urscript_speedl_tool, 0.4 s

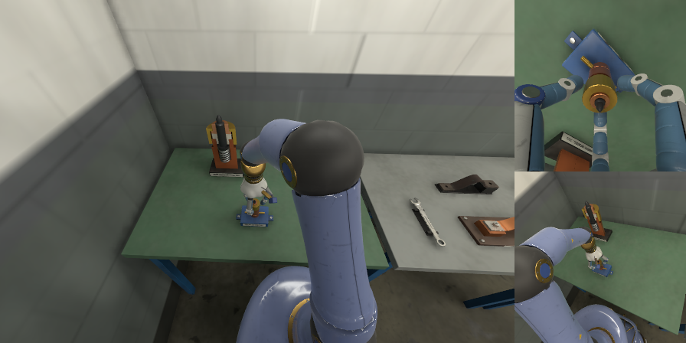R -11 620 414, 0 100 0, -97 0 -22, 47, tips 0 -31 147, 27 16 147, -27 16 147. Base. Camera 724, 0 73 68, 100 0 0

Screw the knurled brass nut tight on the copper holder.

speedl(in_tool([0.000, -0.002, -0.002, 0.01, 0.00, -1.97]), a=5)
rq_move(189)
set_thumb([0.000, 0.013, 0.000])
set_index([-0.011, -0.009, 0.001])
set_middle([0.013, -0.008, 0.000])
set_base([0.000, 0.000, 0.000])
